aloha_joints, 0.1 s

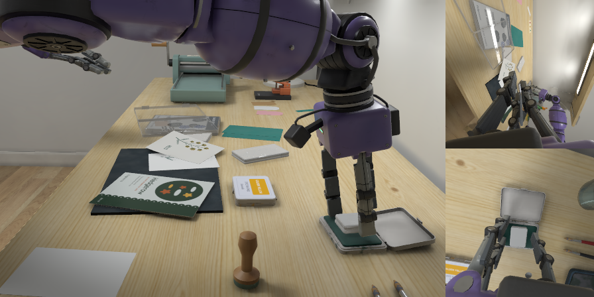R joints 113 101 -91 61 105 -68 28, 625 -675 43, 16 -13 -98, -68 -74 -2, 55. L joints 112 81 -66 139 -134 40 -22, 575 -37 185, 55 -70 -45, 42 -23 88, 5. Torso joints 224. Camera 93 -926 337, 66 67 -34, 71 -70 1
[1.957, 1.421, -1.154, 2.431, -2.341, 0.705, -0.380, 0.04, 1.972, 1.763, -1.593, 1.067, 1.830, -1.187, 0.495, 0.43, 0.224]

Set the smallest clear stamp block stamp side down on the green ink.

[1.957, 1.422, -1.154, 2.432, -2.341, 0.705, -0.380, 0.05, 2.008, 1.792, -1.560, 1.095, 1.796, -1.247, 0.510, 0.43, 0.224]
